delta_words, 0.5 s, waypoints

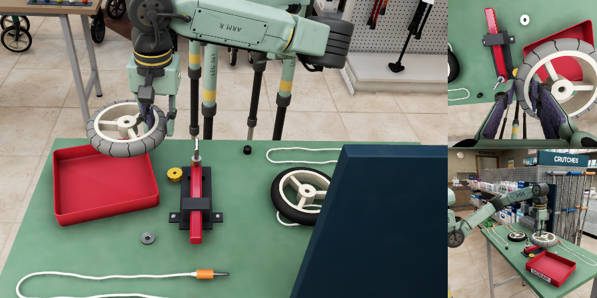R -98 501 599, 1 100 1, -100 1 7, 27. Camera 670, 4 68 73, 100 -6 0

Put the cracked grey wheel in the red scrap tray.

R left 67 down 72 near 13 cw 4 tipleft 1 close 9
